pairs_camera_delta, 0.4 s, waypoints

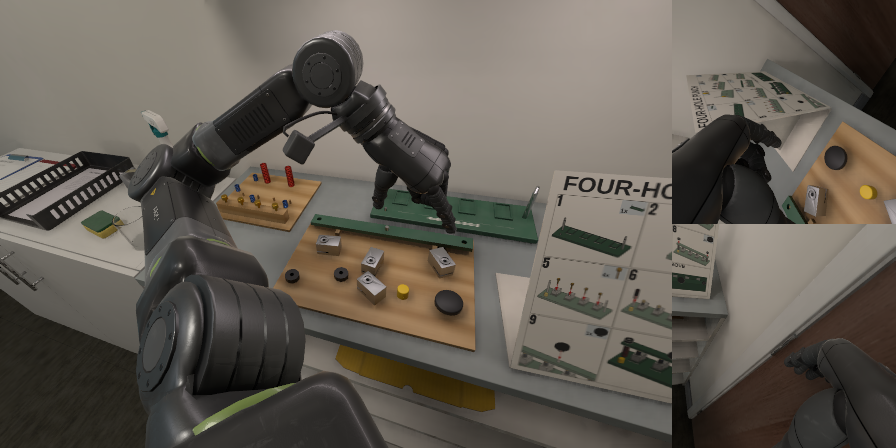R 461 281 -97, 7 75 66, 88 -36 31, 96, tips 15 -12 123, 21 106 124, 4 106 125, -13 107 122, -28 104 102. L 112 -15 431, 21 59 78, -82 -32 47, 67, tips 15 9 124, 16 -102 125, 6 -44 74, -10 -40 66, -21 -39 60. Base. Head 62 39. Camera 492, -7 -75 -66

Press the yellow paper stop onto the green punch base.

R: position x=+0 y=+0 z=+0 | L: position x=+7 y=+59 z=+53 rotation rx=-6.4 ry=-2.7 rz=+3.9 grip=-29 thumb thumb_x=+0 thumb_y=-21 thumb_z=+1 index index_x=+0 index_y=+21 index_z=+0 middle middle_x=+0 middle_y=+0 middle_z=+0 ring ring_x=+0 ring_y=+0 ring_z=+0 little little_x=+0 little_y=+0 little_z=+0 | base forward=+0 left=+0 turn_left=+0.0 | head pan=-0.2 tilt=+0.0
